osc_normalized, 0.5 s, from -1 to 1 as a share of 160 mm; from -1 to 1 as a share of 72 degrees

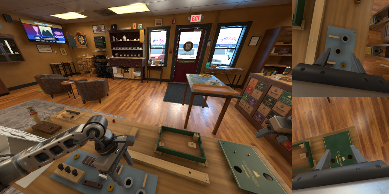R 507 -437 185, 42 -6 -91, -14 -99 0, 60. L 315 127 106, -6 -39 -92, -99 16 0, 59. Base. Camera 132 17 514, 88 16 -44, 18 -98 0

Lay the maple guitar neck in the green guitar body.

[-0.010, -0.011, -0.003, -0.001, 0.003, -0.007, -0.09, 0.001, -0.004, 0.003, 0.000, 0.000, 0.000, -0.07, 0.048, 0.000, 0.019]
